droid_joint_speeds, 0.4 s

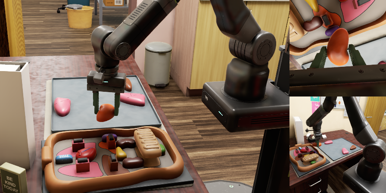R joints -17 47 84 -1 49 -54, 578 84 863, 0 -1 -100, 95 -33 0, 51. Torso joints 451. Camera 750 1120 1401, -25 -87 -42, -97 25 5

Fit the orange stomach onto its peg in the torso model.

[-0.18, 0.02, -0.02, 0.02, -0.02, -1.44, 0.63, 0.000]
